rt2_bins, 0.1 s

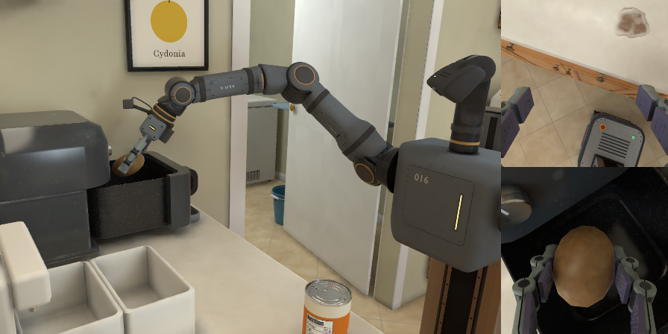R 631 -548 179, 54 -23 -81, -53 -84 -12, 55. L 334 311 208, 51 18 -84, 34 -94 0, 106. Camera 999 513 497, -55 -78 -28, -82 57 3

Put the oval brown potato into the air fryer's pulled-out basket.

0 133 126 113 128 128 128 145 128 128 128 128 128 128 0
